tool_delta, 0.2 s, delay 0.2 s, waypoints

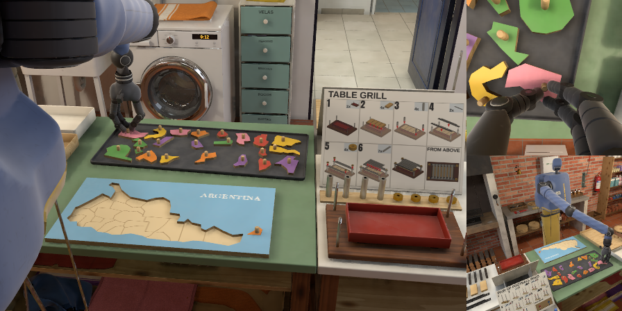R -403 832 1659, -4 100 1, -99 -4 13, 1, tips 0 -12 177, 15 14 179, -15 8 177. Base. Camera 1670, -1 50 86, 100 2 0

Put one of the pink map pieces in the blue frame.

R500499496500500500499t500503499i500495498m500501500 B500500500
